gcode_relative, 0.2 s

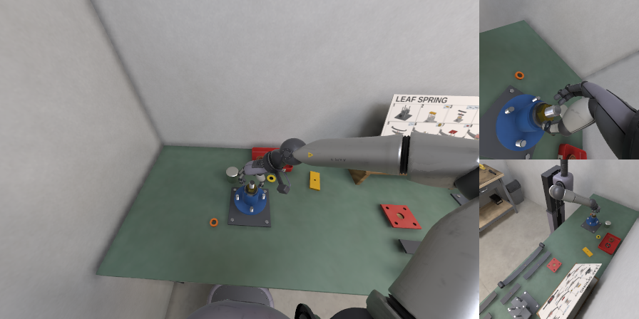R 433 -14 178, 0 0 -100, 25 97 0, 43, tips 12 11 105, 20 67 105, 5 67 105, -8 34 56. Base. Head 4 49. Camera 129 4 646, 66 5 -75, 7 -100 0

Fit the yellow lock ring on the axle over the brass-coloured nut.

G91 G1 X0.6 Y-0.1 Z25.3 A0.0 B0.3 C1.6 S43.4
